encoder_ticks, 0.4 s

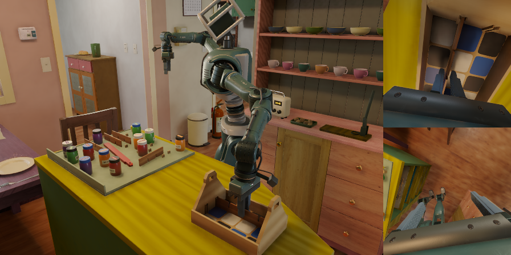R joints 139 62 -124 110 -67 93 -138, 399 -310 302, 0 0 -100, 0 -100 0, 110. L joints 104 122 -116 48 94 -74 71, -25 782 37, 0 0 -100, 60 80 0, 16. Torso joints 476. Base. Camera 54 1612 624, 9 -93 -34, -100 -10 -1
3627,2754,642,3295,1290,3111,474,110,3236,3438,723,2600,3114,1201,2853,16,476,0,0,2048

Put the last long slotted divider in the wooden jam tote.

3627,2754,642,3295,1290,3111,474,110,3211,3443,754,2616,3114,1187,2860,16,476,0,0,2048
